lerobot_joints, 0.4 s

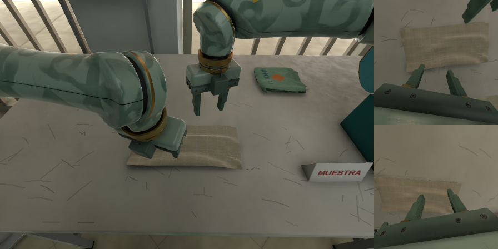R joints 123 17 -108 88 -100 95 21, 544 -58 91, -3 -1 -100, 29 -96 0, 56. L joints 109 26 -88 130 116 -111 119, 422 54 89, 25 -7 -97, -34 -94 -2, 55. Torso joints 188. Base. Head 0 50. Camera 214 0 415, 64 0 -77, 0 -100 0
{"right_j1.pos": 123.3, "right_j2.pos": 17.1, "right_j3.pos": -107.9, "right_j4.pos": 88.3, "right_j5.pos": -99.8, "right_j6.pos": 95.1, "right_j7.pos": 21.1, "right_grip.pos": 51, "left_j1.pos": 109.0, "left_j2.pos": 26.5, "left_j3.pos": -87.5, "left_j4.pos": 129.7, "left_j5.pos": 115.8, "left_j6.pos": -110.5, "left_j7.pos": 119.1, "left_grip.pos": 50, "t1.pos": 188.0, "forward.pos": 0.0, "left.pos": 0.0, "turn_left.pos": 0.0, "pan.pos": 0.0, "tilt.pos": 49.9}

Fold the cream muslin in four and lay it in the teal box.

{"right_j1.pos": 120.4, "right_j2.pos": 8.4, "right_j3.pos": -106.4, "right_j4.pos": 80.1, "right_j5.pos": -100.1, "right_j6.pos": 95.4, "right_j7.pos": 35.3, "right_grip.pos": 54, "left_j1.pos": 112.1, "left_j2.pos": 16.7, "left_j3.pos": -93.0, "left_j4.pos": 125.6, "left_j5.pos": 112.3, "left_j6.pos": -110.9, "left_j7.pos": 140.6, "left_grip.pos": 54, "t1.pos": 187.8, "forward.pos": 0.0, "left.pos": 0.2, "turn_left.pos": 0.0, "pan.pos": 0.1, "tilt.pos": 49.8}
